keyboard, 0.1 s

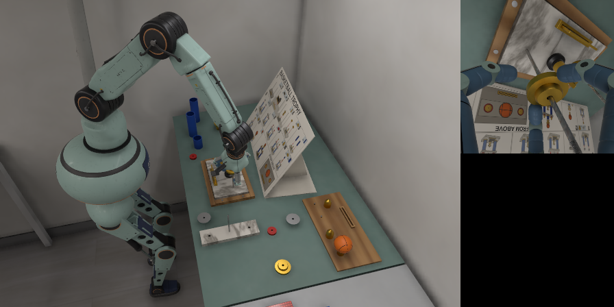R -28 891 901, -8 94 34, -20 -35 91, 51, tips 0 -33 139, 30 15 136, -31 15 136. Base. Camera 1010, -3 66 75, 100 4 0

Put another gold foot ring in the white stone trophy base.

> f7 x15
